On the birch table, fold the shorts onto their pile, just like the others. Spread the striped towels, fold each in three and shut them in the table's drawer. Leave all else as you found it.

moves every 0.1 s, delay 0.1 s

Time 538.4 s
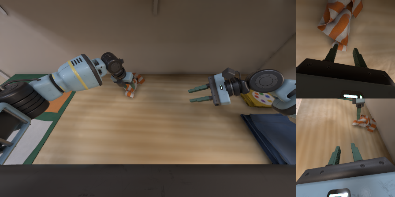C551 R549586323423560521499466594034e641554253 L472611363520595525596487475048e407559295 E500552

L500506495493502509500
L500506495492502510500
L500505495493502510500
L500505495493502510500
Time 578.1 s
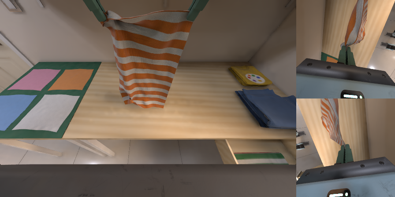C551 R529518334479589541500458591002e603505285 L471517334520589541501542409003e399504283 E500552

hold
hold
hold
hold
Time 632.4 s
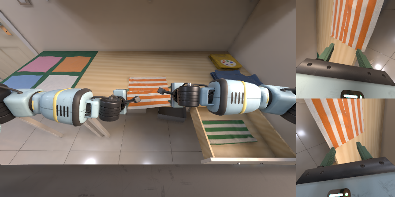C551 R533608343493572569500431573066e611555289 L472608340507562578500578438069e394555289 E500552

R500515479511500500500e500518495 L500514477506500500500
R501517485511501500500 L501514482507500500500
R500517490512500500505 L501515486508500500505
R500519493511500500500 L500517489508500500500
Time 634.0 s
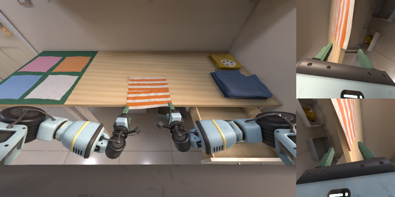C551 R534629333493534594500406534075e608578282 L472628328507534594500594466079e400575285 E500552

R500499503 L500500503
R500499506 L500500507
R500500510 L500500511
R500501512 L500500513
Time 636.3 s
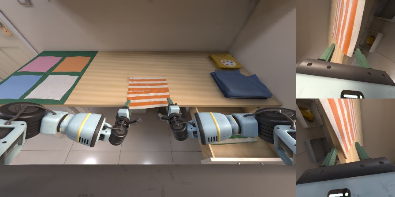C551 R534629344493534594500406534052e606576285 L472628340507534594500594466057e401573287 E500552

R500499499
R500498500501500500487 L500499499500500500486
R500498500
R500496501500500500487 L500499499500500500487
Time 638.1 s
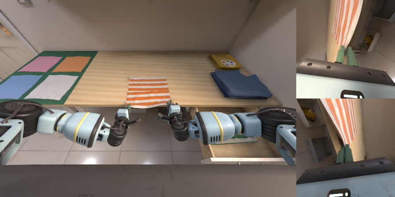C551 R534627342493538592500408538003e607574284 L472626338507538592500592462011e400571287 E500552

R500492492491500500500e505487503 L500489491492500500500
R500491492491500500500e505486503 L500490491491500500500
R500492492491500500500e505487502 L500490491491500501500
R500491492492500500500 L500489491492500501500
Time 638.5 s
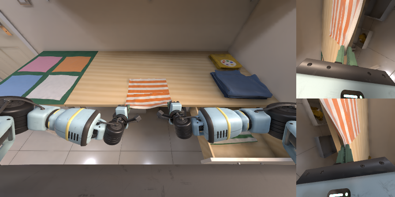C551 R534623339493550586500413550003e609570285 L472622334507550586500587450011e397566288 E500552

R500490491492499500500 L500489491492500500500
R500489491492500500500 L500489491492500500500
R500489491492500500500 L500488492493500500500
R500488492493500499500 L500488492493500500500
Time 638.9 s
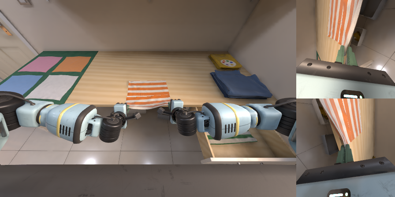C551 R533619335493560580500420560003e611565286 L472617330507560580500580440011e395561288 E500552

R500488491493500499500 L500489491493500500500
R500489490492500500500 L499489491492500500500
R500489491492500500500 L500489491492500500500
R500489491493500500500 L500489491493500500500
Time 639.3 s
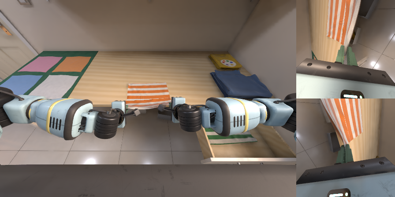C551 R534614331493569572500428569003e612560287 L472612326507569572500573431011e394556288 E500552

R500490490493500500500 L500490490493500500500e499487502
R500490489493500500500e502488502 L500490490493500500500
R501490489493500500500 L500490489493500500500
R501490489493500500500 L499490489493499500500
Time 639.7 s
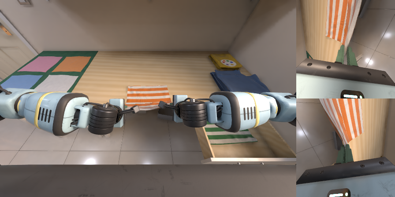C551 R533609326493576565500435576003e613555287 L472607321507576564500565424011e393551289 E500552

R500491488493500500500 L499490489493499501500
R499491488493500500500 L500491489494500501500
R500493490494500500500 L501493490495501500500
R500495493496500500500 L500494493496500500500
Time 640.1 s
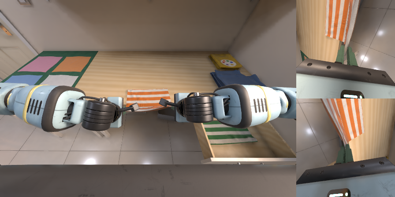C551 R533605321493582556500443582003e614551287 L472603316507582557500557418011e392547289 E500552

R500497496
L500500499
hold
L500500500
hold
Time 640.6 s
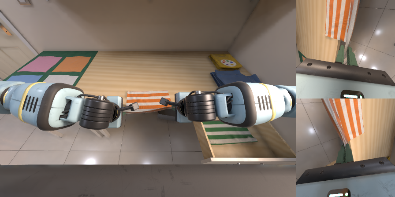C551 R534603320493583555500445584003e614550287 L472602314506584554500555416011e392546289 E500552

hold
R500501503497500500500 L500501503498500500500
R500502506495500500500 L500502506496500499500
R500503510494500500500 L500503510494500499500
R500505512493500500500 L500505511492500500500
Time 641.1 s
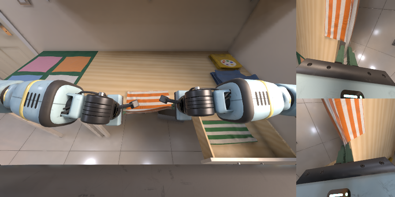C551 R534604322493587549500451587003e614550288 L472603317507586550501550413011e392546289 E500552

R499506512492500500500 L500506511491500500500
R500506511491500500500 L500507511492500500500
R500506510491500500500 L500507510492500500500
R500507510492500500500 L500507510492500500500
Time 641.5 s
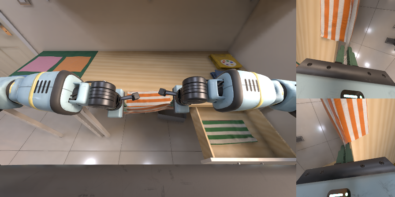C551 R534607327493592539500461592003e613550289 L472605321507592540501540408011e392546289 E500552

R499508509494500500500e494499504 L500508510493500500500
R499509509495500500500e496500503 L500510509495500500500
R500510509495500500500e495502503 L500511509496500500500
R500510509495500500500 L500510509496500500500
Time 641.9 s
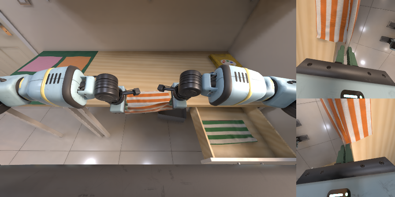C551 R533611331493595530500470595003e610550290 L472609326507595530501530405011e394547290 E500552

R499508510496500500500 L499508510496500500500
R499506510497500500500 L499506511496500500500
R499504511497500500500 L500504512497500500500e506498504
R499503512497500500500 L500503513498500500500
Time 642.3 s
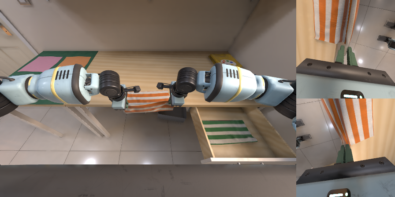C551 R533614336493597524500476597003e607551292 L471612331507597524501524403011e397548291 E500552

R500502514497500500500 L499502513498500500500
R500502514497500500500 L499502514497500500500
R499502513498500500500 L500503514497500500500
R499503513498500500500 L500503513498500500500
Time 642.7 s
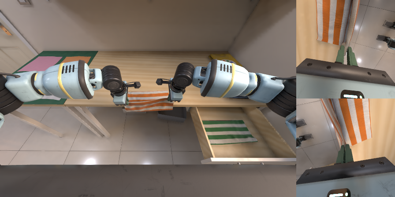C551 R533615341493598520500480598003e604552293 L471613336507598520501520402011e399548292 E500552

R499503513498500500500 L499503513499500500500
R499502512498500500500 L499503513498500500500
R499502513498500500500 L499503513498500500500
R499503513 L499503514499500500500
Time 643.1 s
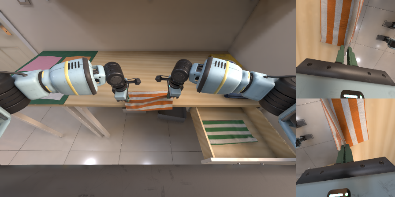C551 R533616347493598517500483599003e600552295 L471615342507598517500517401011e401549294 E500552

R499503512498500500500 L500503514499500500500
R499503512e490498504 L500502513498500500500
R499503513498500500500 L499503513
R499503513 L499504513499500500500
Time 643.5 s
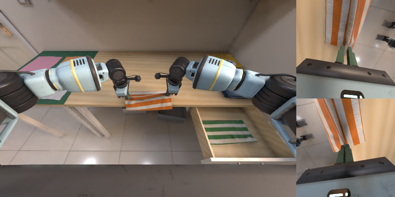C551 R532618353493599515500485599003e596553297 L470616348507599514500514401011e405550296 E500552

R499505512499500500500 L500505513499500500500
R499505512499500501500 L500504513499500500500
R499505512498500500500 L500505512498500500500
R499505513 L500505513
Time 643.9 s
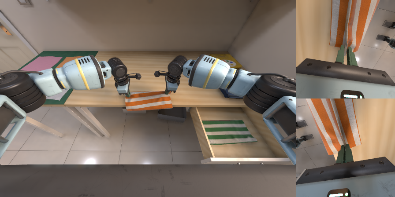C551 R532620358493599512500488599003e591554299 L470618354507599512500512401010e409552297 E500552

R499505513499500500500 L500505513
R499505512 L499505513500500500500
R499504511 L500505513
R499505511 L500505512
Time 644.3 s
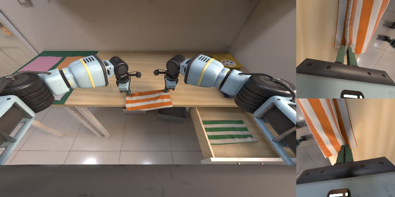C551 R531622364493599511500489599003e585555300 L470621360507599511500511401010e414553299 E500552

R500505509 L500505510500500500500
R500503507 L499504508
R500501504
L500500501
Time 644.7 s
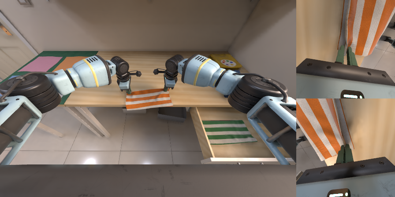C551 R531624367493599511500489599003e581556301 L470623364507599511500511401010e418555299 E500552

hold
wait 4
R500501500499500500500 L500500502
R500501499 L500501503
R500501498 L501501504
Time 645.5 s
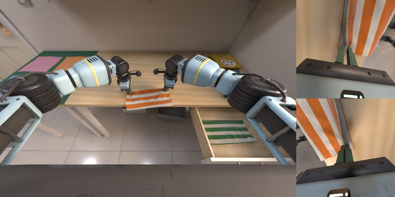C551 R531624367493599511500489599003e581557301 L470622364507599511500511401010e418555300 E500552

R500501498 L501501504
R500502498 L500501505e505497502
R499502498 L500502505
R499501498 L501501504
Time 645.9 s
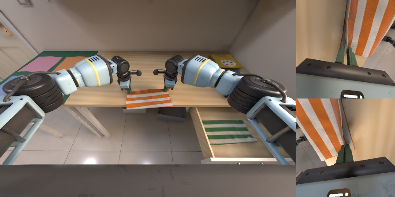C551 R531625367493599510500490599003e581557301 L470623366507599511500511401010e420555300 E500552

R500500498 L501501503
hold
hold
hold
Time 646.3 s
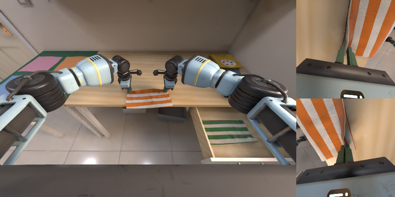C551 R531625366493599510500490599003e582557301 L470623367507599511500511401011e422555300 E500552

R500501501500500500510 L499500502500500500506
R500501503501500500516 L500500503500500500510
R500500505 L501501504500500500508
R500500506500500500514 L500501505500500500510
R499500506 L500500505501500500500
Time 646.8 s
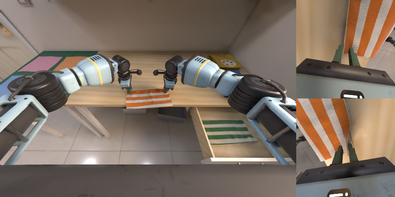C551 R531625367493599511500489599019e581557301 L470623369507599511500511401018e423555301 E500552

R499500506501500500512 L500500505501500500522
R500500507 L500500506
R500500508 L500500506501500500500
R500500510501500500500 L500500506
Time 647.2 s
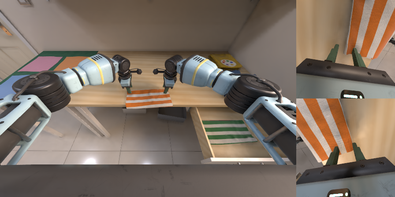C551 R531625370493599512500488599043e578557301 L470623371507599512500512401043e426555301 E500552

R500500511502500500500 L500500507501500500500
R500500512 L500500507502500500500
R500499512501500500500 L500500507502500500500
R500499510502500500500 L500500506502500500500
